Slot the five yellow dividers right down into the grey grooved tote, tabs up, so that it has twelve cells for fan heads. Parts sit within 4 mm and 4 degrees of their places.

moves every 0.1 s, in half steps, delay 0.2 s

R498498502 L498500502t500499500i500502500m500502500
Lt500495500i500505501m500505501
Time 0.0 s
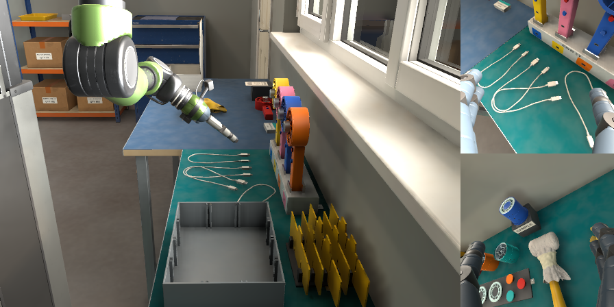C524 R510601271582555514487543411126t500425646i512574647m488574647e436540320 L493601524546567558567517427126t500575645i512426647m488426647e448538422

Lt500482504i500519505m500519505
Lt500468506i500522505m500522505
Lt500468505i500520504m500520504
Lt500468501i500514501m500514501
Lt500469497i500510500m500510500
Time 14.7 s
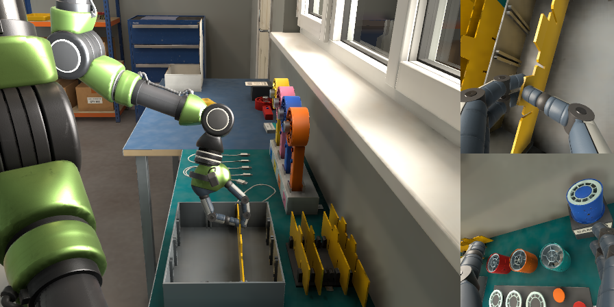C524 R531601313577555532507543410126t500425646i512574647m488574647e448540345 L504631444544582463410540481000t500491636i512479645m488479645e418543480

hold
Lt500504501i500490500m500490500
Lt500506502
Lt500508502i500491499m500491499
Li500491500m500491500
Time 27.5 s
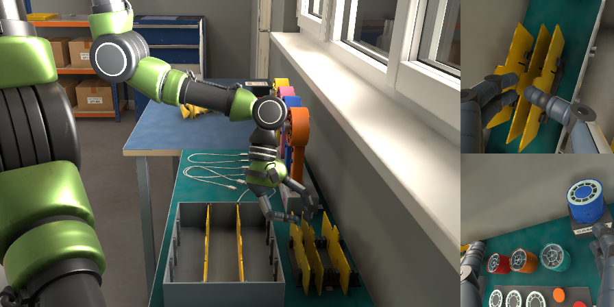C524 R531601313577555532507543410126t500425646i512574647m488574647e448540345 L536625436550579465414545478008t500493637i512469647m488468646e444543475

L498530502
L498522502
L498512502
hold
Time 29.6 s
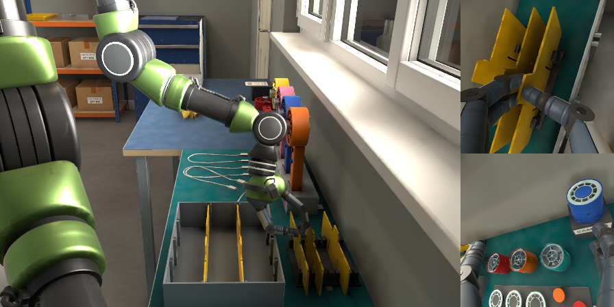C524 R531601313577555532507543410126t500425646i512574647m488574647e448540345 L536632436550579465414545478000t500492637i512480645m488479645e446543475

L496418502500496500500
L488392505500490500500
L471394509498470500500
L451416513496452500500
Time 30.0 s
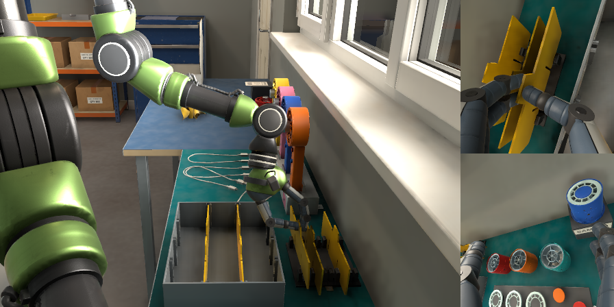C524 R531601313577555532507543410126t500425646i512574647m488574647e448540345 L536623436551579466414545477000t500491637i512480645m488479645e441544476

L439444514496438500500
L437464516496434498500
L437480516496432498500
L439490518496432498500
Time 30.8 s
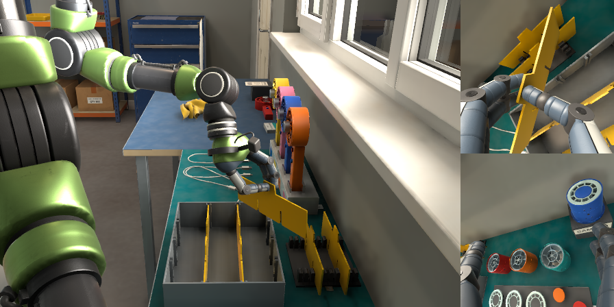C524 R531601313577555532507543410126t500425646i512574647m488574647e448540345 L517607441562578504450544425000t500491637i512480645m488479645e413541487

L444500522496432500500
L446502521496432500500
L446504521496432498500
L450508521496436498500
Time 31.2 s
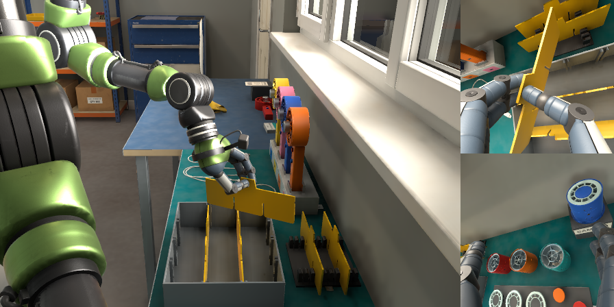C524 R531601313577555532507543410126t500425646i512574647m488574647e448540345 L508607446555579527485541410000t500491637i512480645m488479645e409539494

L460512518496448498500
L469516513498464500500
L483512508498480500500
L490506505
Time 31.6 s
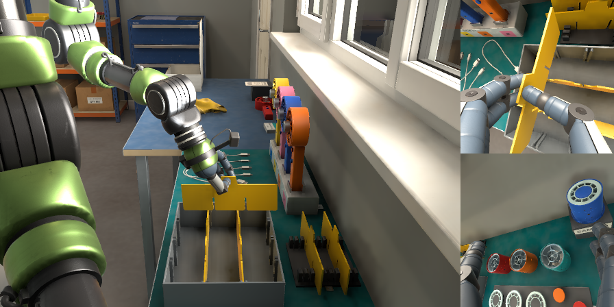C524 R531601313577555532507543410126t500425646i512574647m488574647e448540345 L499609449543579543518539410000t500491637i512480645m488479645e411539498

hold
hold
hold
hold
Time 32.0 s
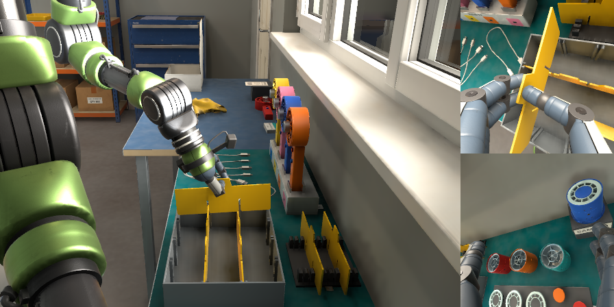C524 R531601313577555532507543410126t500425646i512574647m488574647e448540345 L498610450541580545523538411000t500491637i512480645m488479645e411539499

hold
L500504500500502500500
L500510498
L500516498500504500500
L498520500
L494518501
L490516501500500500500
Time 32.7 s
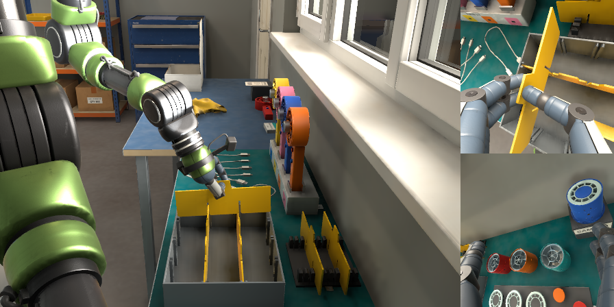C524 R531601313577555532507543410126t500425646i512574647m488574647e448540345 L498612450541580544522538410000t500491637i512480645m488479645e411539498

L494514501500500502500
L500516502501500506500
L504522502499500508500
L506530501499500510500
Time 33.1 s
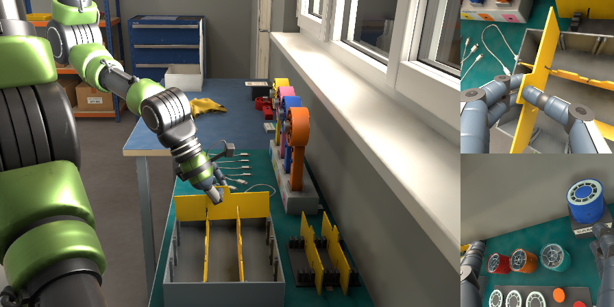C524 R531601313577555532507543410126t500425646i512574647m488574647e448540345 L497615450541580544521539410000t500491637i512480645m488479645e412539498

L504542502
L502550502
L500556502
L498556502
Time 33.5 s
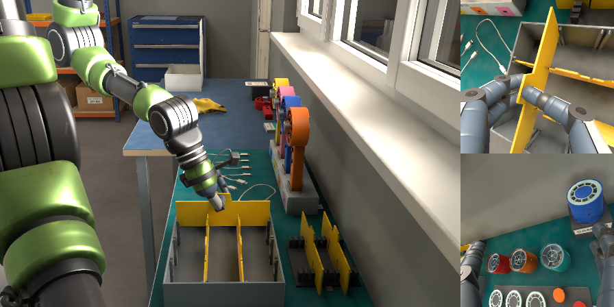C524 R531601313577555532507543410126t500425646i512574647m488574647e448540345 L498621450537582544519540410000t500491637i512480645m488479645e414540494

L498546500
L498532500
hold
hold
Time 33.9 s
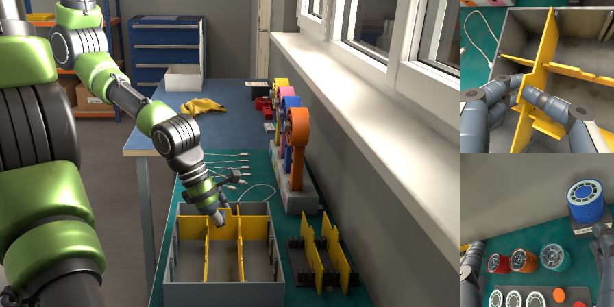C524 R531601313577555532507543410126t500425646i512574647m488574647e448540345 L499631450537582544519540410000t500491637i512480646m488479645e416541492

hold
hold
Lt500504501i500490500m500490500
Lt500506501
Lt500508501i500491499m500491499
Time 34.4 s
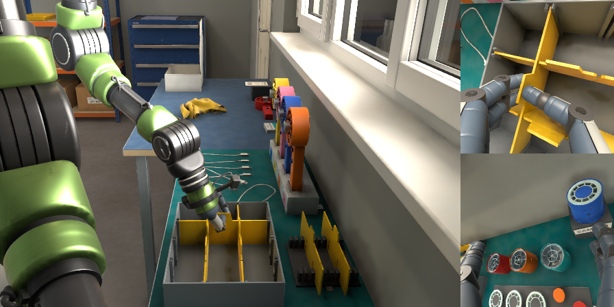C524 R531601313577555532507543410126t500425646i512574647m488574647e448540345 L499632450537582544519540410000t500491637i512479646m488479645e417541492

Lt500504501i500490500m500490500
Lt500499500i500496501m500496501
L498500502t500496499i500499501m500499501
Li500502501m500502501
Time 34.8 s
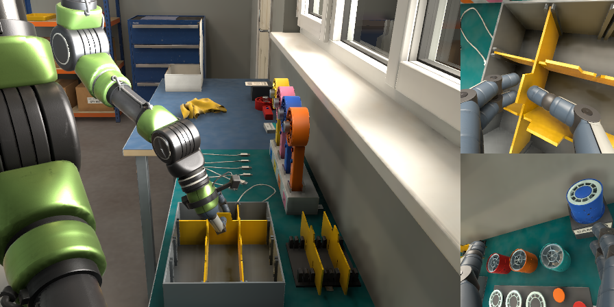C524 R531601313577555532507543410126t500425646i512574647m488574647e448540345 L499632450537582544519540410013t500498637i512468645m488468645e417541492

hold
Lt500499500
hold
hold
hold
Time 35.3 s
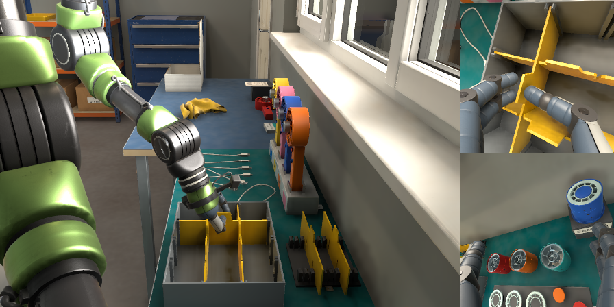C524 R531601313577555532507543410126t500425646i512574647m488574647e448540345 L499632450537582544519540410008t500494637i512469646m488469646e416541492

L498484498
L499466494500502500500
L511446491500514500500
L525434488500530500500
L541444486500546498500
L550462481498556496500
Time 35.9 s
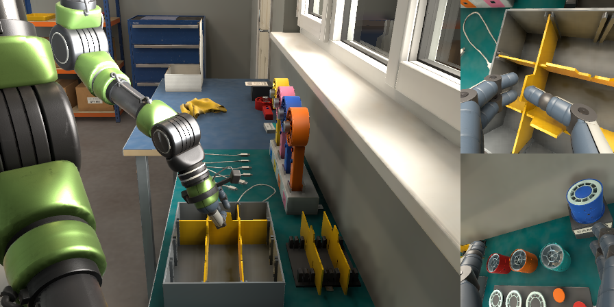C524 R531601313577555532507543410126t500425646i512574647m488574647e448540345 L500626448538582542515540409008t500494637i512469646m488469646e415541493

L554480481498562496500
L558490480498564496500
L559496482500564496500
L559498484500564496500
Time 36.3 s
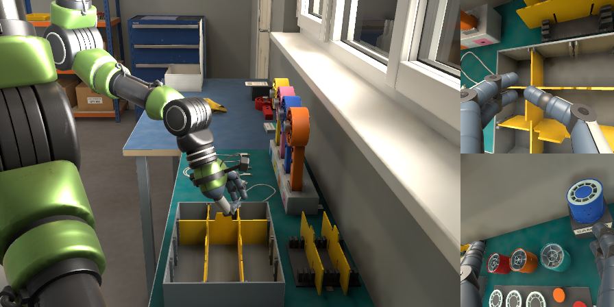C524 R531601313577555532507543410126t500425646i512574647m488574647e448540345 L509619445551582526484539409008t500494637i512469646m488469646e414541489

L559498484498564496500
L559498484498564496500
L559498486498564496500
L561498486500564496500
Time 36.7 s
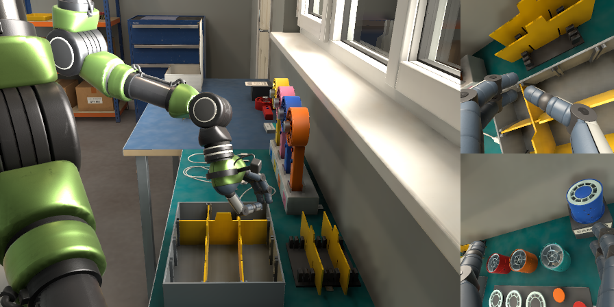C524 R531601313577555532507543410126t500425646i512574647m488574647e448540345 L520619441559581504452539422008t500494637i512469646m488469646e420543482

L561500488500564496500
L561502488500564496500
L561506488500562498500
L559508490500558498500
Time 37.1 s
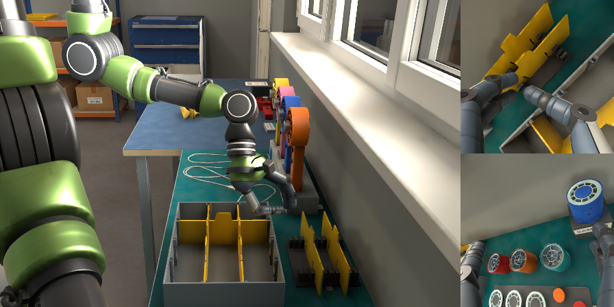C524 R531601313577555532507543410126t500425646i512574647m488574647e448540345 L531619438558579481426540446008t500494637i512469646m488469646e433544477

L547512491500546498500
L532514495500532498500
L514510499500518500500
hold
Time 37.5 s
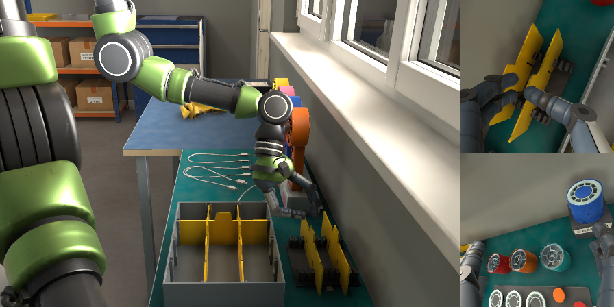C524 R531601313577555532507543410126t500425646i512574647m488574647e448540345 L541622435549578463413541473008t500494637i512469646m488469646e449543475

L498500502
hold
hold
L500516500
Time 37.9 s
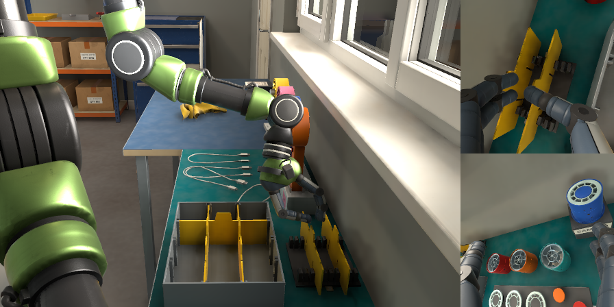C524 R531601313577555532507543410126t500425646i512574647m488574647e448540345 L542623435547579460412541478008t500494637i512469646m488469646e451542474

L502532500
L500542500
L500538502
L498530502
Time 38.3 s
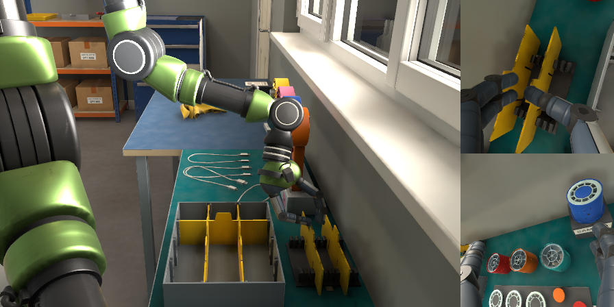C524 R531601313577555532507543410126t500425646i512574647m488574647e448540345 L542626435547579460412541477008t500494637i512469646m488469646e454542474

L498522502
L498512502
hold
hold
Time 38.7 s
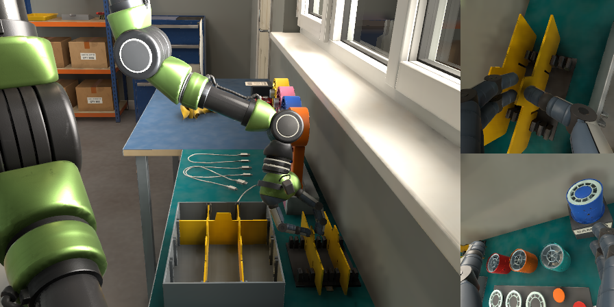C524 R531601313577555532507543410126t500425646i512574647m488574647e448540345 L542632435547579460412541477008t500494637i512469646m488469646e456541474

hold
Lt500497498i500510500m500509500
Li500512499m500510500
Li500516496m500516496
Li500516495m500516495
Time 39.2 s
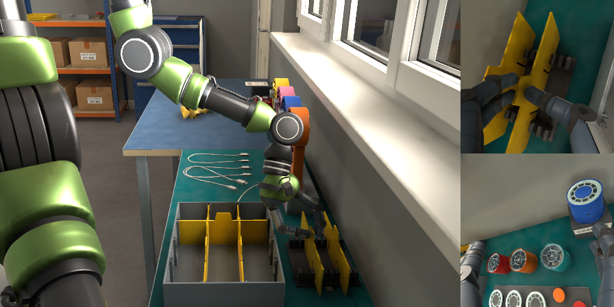C524 R531601313577555532507543410126t500425646i512574647m488574647e448540345 L542632435547579460412541477003t500492636i512473647m488472646e456541474

Li500515494m500515494
Lt500497498i500515494m500515494
Lt500494497i500515494m500515494
Lt500492496
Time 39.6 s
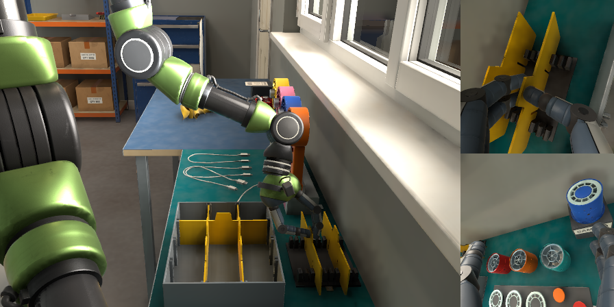C524 R531601313577555532507543410126t500425646i512574647m488574647e448540345 L543632435547579460412541477000t500493636i512481645m488480645e456541474

Lt500490495
Lt500488494
hold
hold
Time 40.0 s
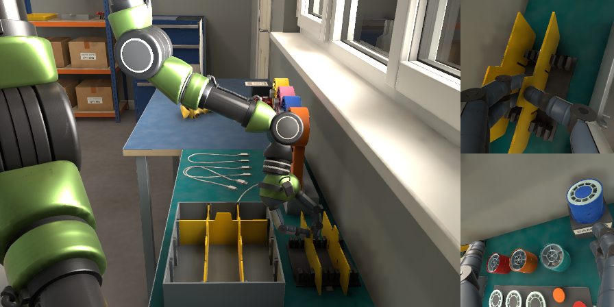C524 R531601313577555532507543410126t500425646i512574647m488574647e448540345 L542632435547579460412541477000t500492636i512481645m488480645e456541474

hold
L498480502
L498456502
L496418500500496498500
L488392499500488498500
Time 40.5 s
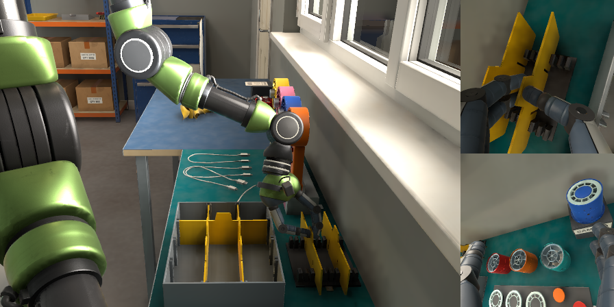C524 R531601313577555532507543410126t500425646i512574647m488574647e448540345 L542630435547579460412541477000t500492636i512480645m488479645e454541474

L467394495498470498500
L445414493496452500500
L431444491496438500500
L429466491496434498500
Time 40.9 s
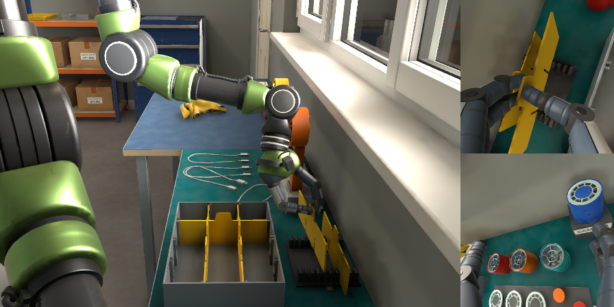C524 R531601313577555532507543410126t500425646i512574647m488574647e448540345 L539614435552578465415542468000t500492636i512480645m488480645e440544476

L429482491496432498500
L431490491496432498500
L433496491496432498500
L433498493496432498500
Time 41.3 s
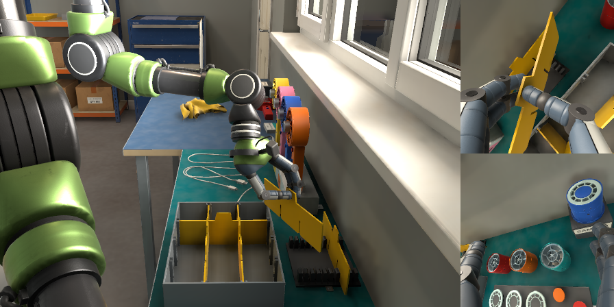C524 R531601313577555532507543410126t500425646i512574647m488574647e448540345 L527607433562578487435541436000t500492636i512480645m488480645e423543481

L433498495494432499500
L433500495494432499500
L435500494494432499500
L435502496496432498500
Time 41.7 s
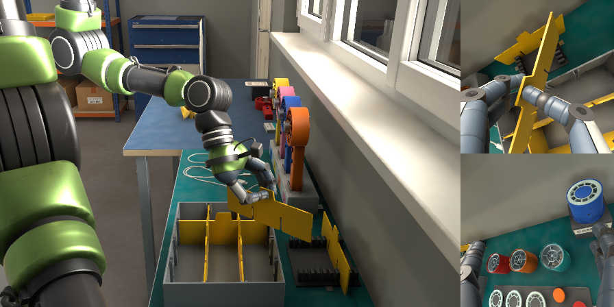C524 R531601313577555532507543410126t500425646i512574647m488574647e448540345 L516607432562577512467540414000t500492636i512480645m488480645e417542489

L437504496496432498500
L440506498496436498500
L452510499496448498500
L466512499496462500500
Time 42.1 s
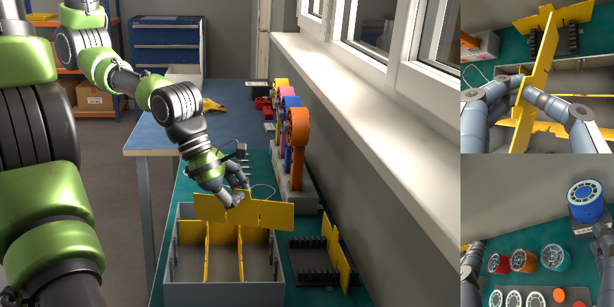C524 R531601313577555532507543410126t500425646i512574647m488574647e448540345 L505608432553577534505538407000t500492636i512480645m488480645e420542494

L480508500498478500500
hold
hold
hold
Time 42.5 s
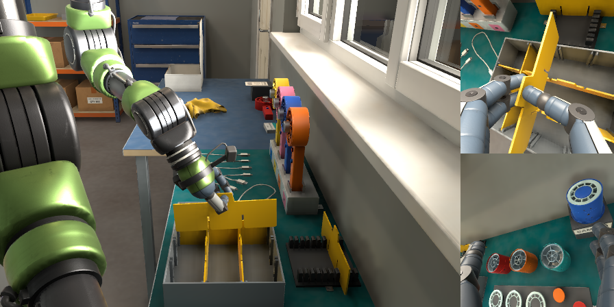C524 R531601313577555532507543410126t500425646i512574647m488574647e448540345 L499609432545578543524536410000t500492636i512480645m488480645e422542493

L498500502
hold
hold
L498500502
hold
L496500502
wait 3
L498508502500502500500
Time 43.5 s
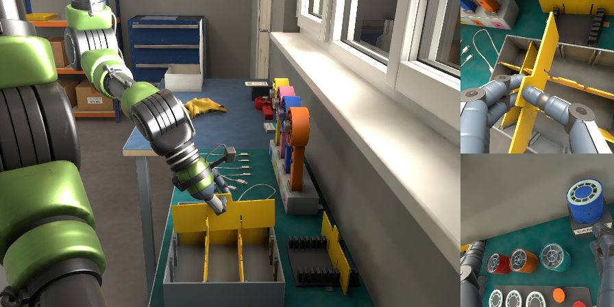C524 R531601313577555532507543410126t500425646i512574647m488574647e448540345 L499610432545578544525536410000t500492636i512480645m488480645e422542493

L498516500502504500500
L498520500
L498520500
L494518501
L490516501
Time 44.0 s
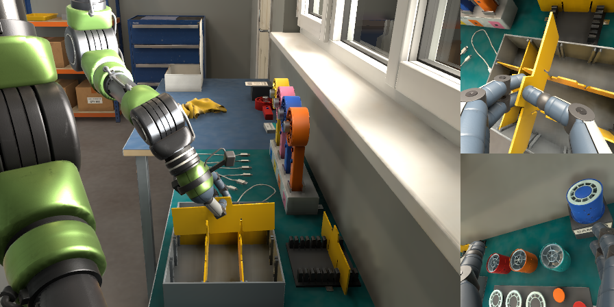C524 R531601313577555532507543410126t500425646i512574647m488574647e448540345 L499613432546578544523537410000t500492636i512480645m488480645e423542493

L492516503498500504500
L498516502499500506500
L504522502499500508500
L506530501501500508500
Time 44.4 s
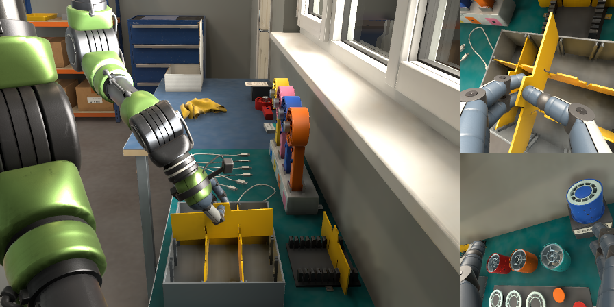C524 R531601313577555532507543410126t500425646i512574647m488574647e448540345 L498616432545578543523537410000t500492636i512480645m488480645e423542492

L504542502501500506500
L502550502
L500556502
L498556502
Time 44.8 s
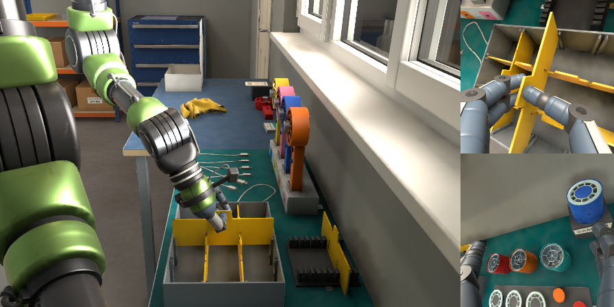C524 R531601313577555532507543410126t500425646i512574647m488574647e448540345 L499622432541580544521538410000t500492636i512480645m488480645e425543489

L498544502
L498530500
L498516500
hold
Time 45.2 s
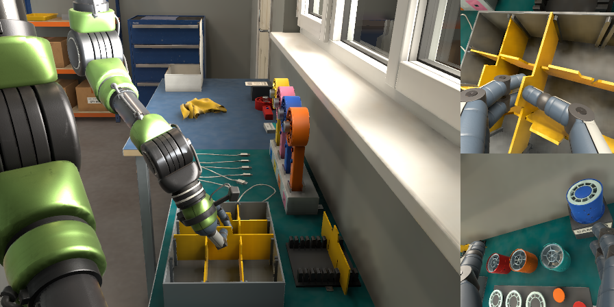C524 R531601313577555532507543410126t500425646i512574647m488574647e448540345 L499631432541580544521538410000t500492636i512480645m488479645e427543486

hold
hold
Lt500504501i500490500m500490500
Lt500507502
Lt500509502i500491499m500491499
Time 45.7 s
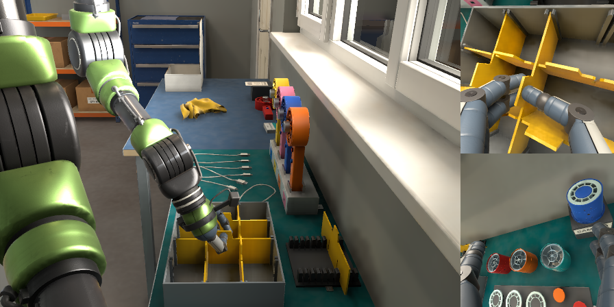C524 R531601313577555532507543410126t500425646i512574647m488574647e448540345 L499632432541580543521538410000t500491636i512479645m488479645e427543486

Lt500505502i500490500m500491500
Lt500499500i500496501m500496501
Lt500496499i500499501m500499501
Lt500496499i500502501m500502501
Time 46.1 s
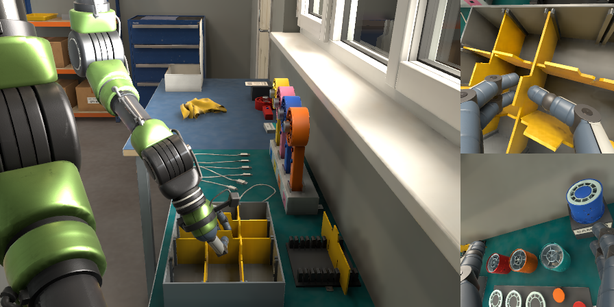C524 R531601313577555532507543410126t500425646i512574647m488574647e448540345 L499633431541580543521538410014t500498638i512468645m488468645e427543486

L498500502t500497499m500502501
hold
hold
hold
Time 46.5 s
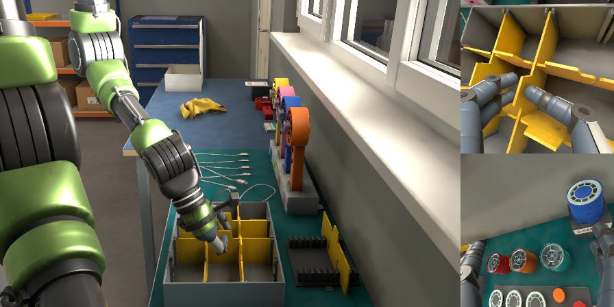C524 R531601313577555532507543410126t500425646i512574647m488574647e448540345 L499633432541580543521538410008t500494637i512469646m488468646e427543486

L498480498
L502460496500502500500
L518438498500516500500
L540430502502534500500
L561444504504552500500
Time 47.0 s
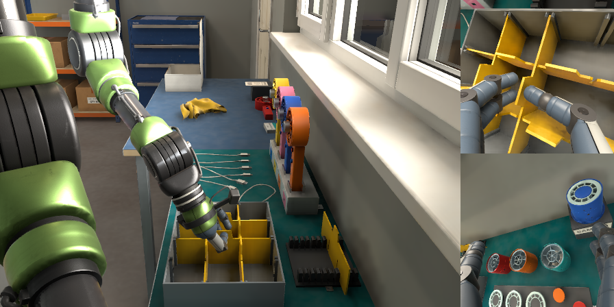C524 R531601313577555532507543410126t500425646i512574647m488574647e448540345 L500629431542580543520538410008t500493637i512469646m488469647e426543487

L575466507506564497500
L581484508506570497500
L585492508504572498500
L585498508504572498500
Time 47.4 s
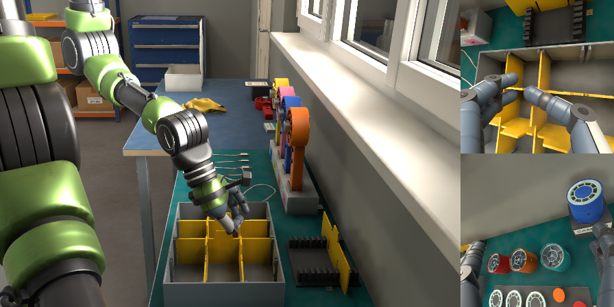C524 R531601313577555532507543410126t500425646i512574647m488574647e448540345 L511620431553579530491540409008t500493637i512469646m488469647e423543486

L587498509504572496500
L588498511504570496500
L588498511506570495500
L588500513506570497500
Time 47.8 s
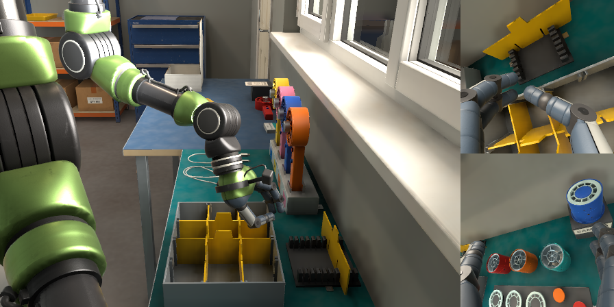C524 R531601313577555532507543410126t500425646i512574647m488574647e448540345 L527620432562578507455543422008t500493637i512469646m488469647e428544480

L588502513506572497500
L590504515506570497500
L586508514504566498500
L569512511504552500500
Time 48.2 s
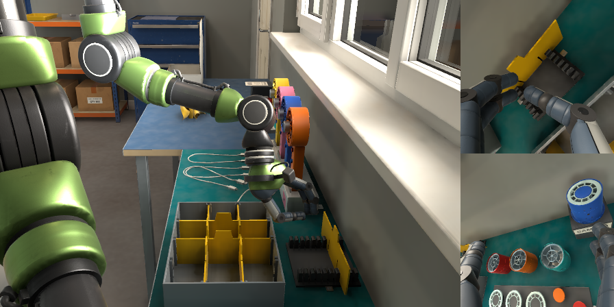C524 R531601313577555532507543410126t500425646i512574647m488574647e448540345 L543620434561577482427546450008t500493637i512469646m488469647e445543474

L547514509504538500500
L523510506502520500500
hold
L498500502500502500500
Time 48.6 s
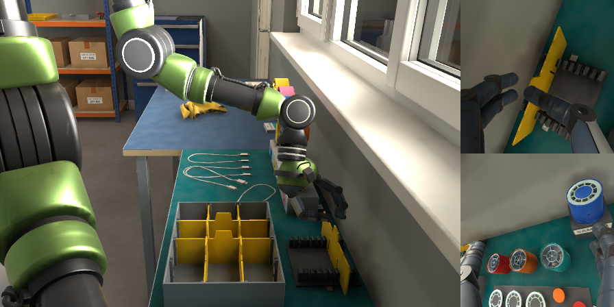C524 R531601313577555532507543410126t500425646i512574647m488574647e448540345 L555623435554577466416548475008t500493637i512469646m488469647e461540473

hold
hold
hold
hold
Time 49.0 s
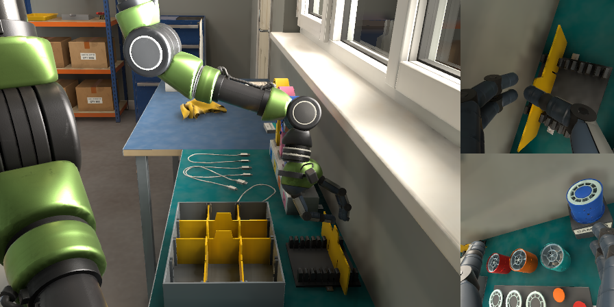C524 R531601313577555532507543410126t500425646i512574647m488574647e448540345 L555623435553577465415548477008t500493637i512469646m488469647e461540473

L500498500
hold
hold
hold
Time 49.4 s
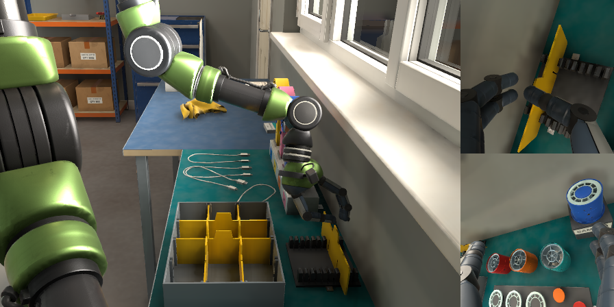C524 R531601313577555532507543410126t500425646i512574647m488574647e448540345 L555623435553577465415548476008t500493637i512469646m488469647e461539472

L498516500
L500532500
L500542500
L498540502
L498530502
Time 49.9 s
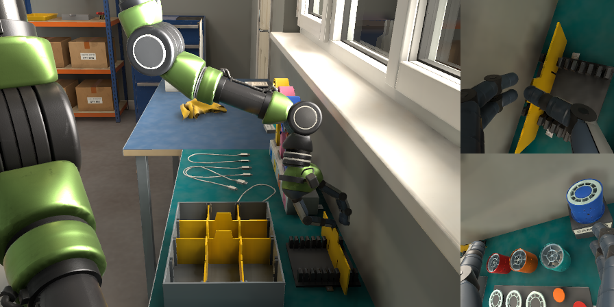C524 R531601313577555532507543410126t500425646i512574647m488574647e448540345 L555628435553577465415548476008t500493637i512469646m488469647e464539472

L498520502
L498510502
hold
hold
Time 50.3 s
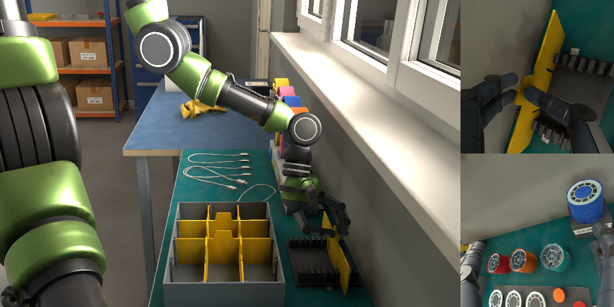C524 R531601313577555532507543410126t500425646i512574647m488574647e448540345 L556632435553577465415548476008t500493637i512469646m488469647e467537472

hold
Lt500497498i500508501m500509501
Li500516496m500516496
Li500516496m500516496
Li500516495m500516495
Li500515495m500515495
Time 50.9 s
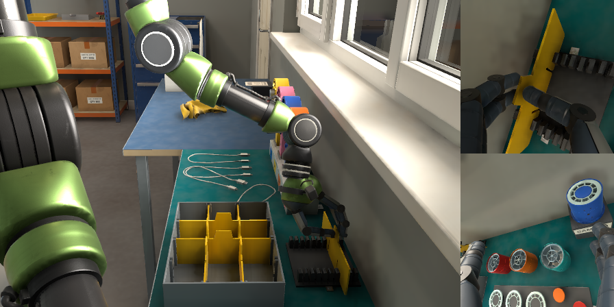C524 R531601313577555532507543410126t500425646i512574647m488574647e448540345 L556632435553577465415548476000t500492635i512478645m488478646e467537471

Lt500497498i500515494m500515494
Lt500494497
Lt500491496
Lt500489495
